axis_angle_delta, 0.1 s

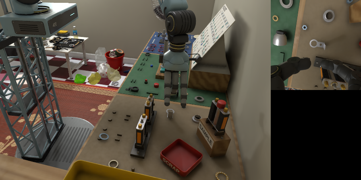R 704 -165 896, -1 0 -100, 6 -100 0, 20, tips 0 -23 158, 30 124 157, 0 21 160, -30 123 158. Base. Camera 634 -916 1359, -10 84 -54, 99 12 0

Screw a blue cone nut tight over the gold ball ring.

position: 2.2 1.7 -1.0; rotation: 0.02 -0.02 1.00 25.0; gripper: 2.0; thumb: 0.0 0.1 0.0; index: 0.0 0.0 0.0; middle: 0.0 0.0 0.0; ring: 0.0 0.2 -0.1
base: 0.0 0.0 0.0
